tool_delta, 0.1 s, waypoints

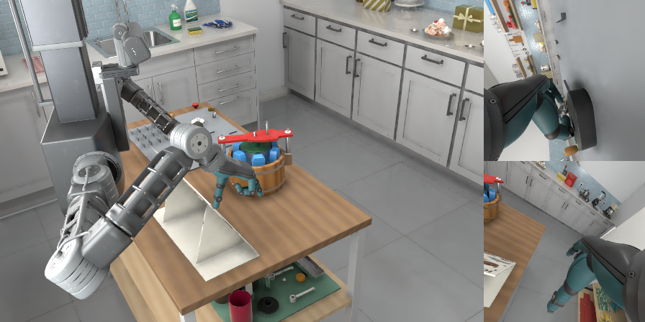R -47 690 980, 0 100 0, 94 0 35, 72, tips 15 -12 123, 16 105 124, 7 44 75, -10 40 66. L -282 999 1945, -36 46 81, -90 4 -43, 18, tips 17 -24 106, 17 -70 108, 6 -44 74, -10 -40 65. Base. Camera 1035, -3 51 86, 100 6 0

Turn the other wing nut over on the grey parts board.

R500500499500500500499t500500500i500500500m500500500r500500499 L500500500498500500496t501495500i501505500m500500500r500499500 B500500500
